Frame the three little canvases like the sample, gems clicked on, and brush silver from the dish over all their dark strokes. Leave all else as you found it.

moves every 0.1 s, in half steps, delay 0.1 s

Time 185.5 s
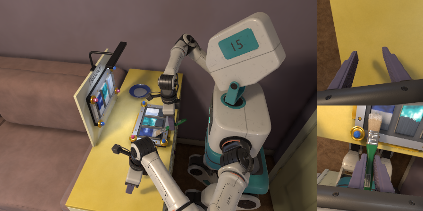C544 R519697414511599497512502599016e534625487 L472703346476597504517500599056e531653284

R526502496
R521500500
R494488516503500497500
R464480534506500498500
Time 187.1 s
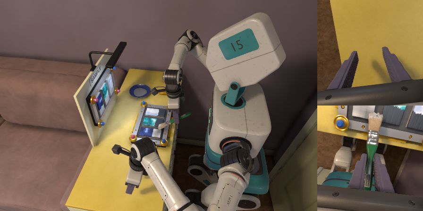C544 R521695428513599499512500599016e539627501 L472703346476597504517500599056e531653284

R503516524
R528506502
R536502494
R530502495e509488503
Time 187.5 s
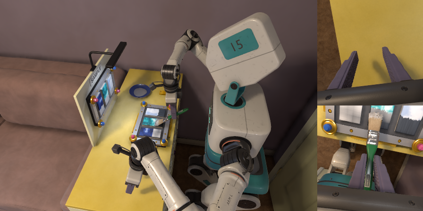C544 R523697432513599497512501599016e541628505 L472703346476597504517500599056e532653284

R526502496
R520500498
R492488517501500498500
R465480535504500499500
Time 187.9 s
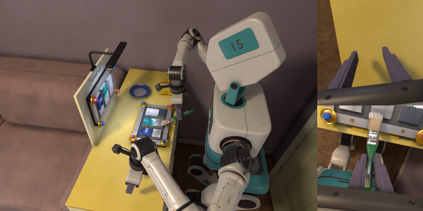C544 R527697432513599497512501599016e542627506 L472703346476597504517500599056e531653284

R458496535506500500500
R470516526508500500500
R499516511
R527506498
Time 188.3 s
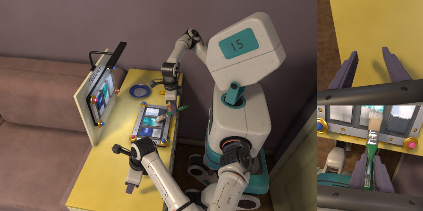C544 R520697439514599501512497599016e542629507 L472703346476597504517500599056e531653284

R536502496e513488502
R530502495
R526502495
R524498497
